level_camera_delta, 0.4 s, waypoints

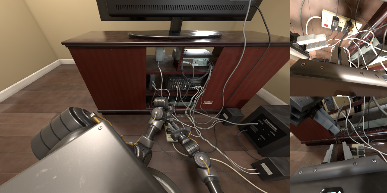R 203 651 415, -33 21 92, 94 8 32, 26. L 191 613 463, 43 88 17, -11 -14 98, 6. Head 45 41. Camera 770, 0 66 75, 100 0 0

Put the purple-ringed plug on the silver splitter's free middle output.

R496503506500501499500 L500493497498502500494 E501500
